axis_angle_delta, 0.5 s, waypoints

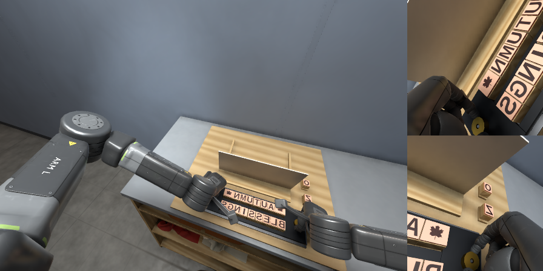R 320 -281 903, 1 1 -100, 85 -53 0, 10, tips 15 30 124, 15 64 125, 7 44 68, -9 40 60, -21 39 54. L 387 13 904, 11 18 -98, -85 52 0, 10, tips 16 -29 124, 15 -65 125, 7 -43 67, -10 -40 60, -21 -40 54. Base. Head 7 42. Camera 74 8 1489, 73 9 -67, 12 -99 0

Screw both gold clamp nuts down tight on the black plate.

right position: 0.0 0.0 0.0; rotation: -0.01 0.01 -1.00 50.6; gripper: 0.0; thumb: 0.1 0.5 -0.1; index: 0.1 -0.4 -0.1; middle: 0.0 0.0 -0.4; ring: -0.1 0.1 -0.2; little: 0.1 0.1 -0.2
left position: -0.1 0.1 0.0; rotation: -0.01 0.01 -1.00 50.5; gripper: 0.0; thumb: 0.0 -0.5 -0.1; index: 0.1 0.5 -0.1; middle: 0.0 -0.1 -0.3; ring: 0.0 -0.2 -0.3; little: 0.0 -0.2 -0.2
base: 0.0 0.0 0.0
